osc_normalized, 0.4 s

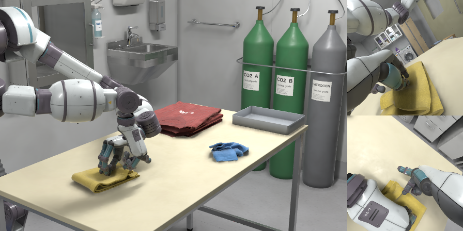R 760 116 74, -57 -1 -82, 82 0 -57, 0, tips 81 108 104, 24 68 156, 8 54 93. L 694 92 39, -2 -53 -85, 3 85 -53, 4, tips 21 -46 154, 30 -70 154, 6 -71 155. Base. Camera 1885 -1125 764, -56 77 -29, 81 59 0

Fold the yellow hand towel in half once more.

[-0.002, 0.036, -0.048, 0.000, 0.000, 0.000, 1.00, -0.025, 0.000, 0.006, 0.007, -0.002, -0.001, 0.000, 0.000, 0.000, 0.000, 0.000, 0.000, 0.000, 0.000, 0.000, 0.90, 0.000, 0.000, 0.000, 0.000, 0.000, 0.000, 0.000, 0.000, 0.000, 0.000, 0.000, 0.000]
